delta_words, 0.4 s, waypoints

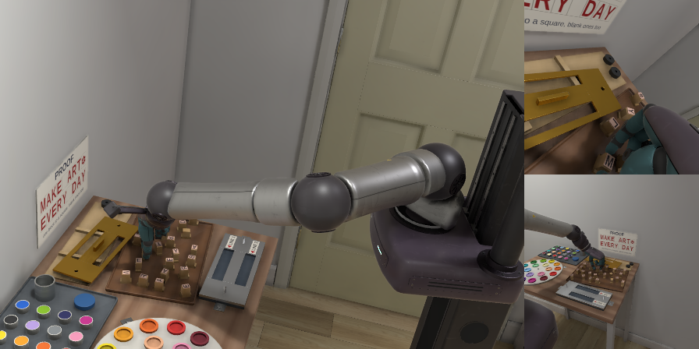R -123 975 1269, 0 100 1, -25 -1 97, 10, tips 15 29 124, 15 64 125, 6 43 74, -10 40 66, -21 39 60. Base. Camera 1005, 7 51 86, 99 -14 0

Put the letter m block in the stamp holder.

R down 3 close 8t500505499i500496499m500500499r500500500l500500500 B500500500
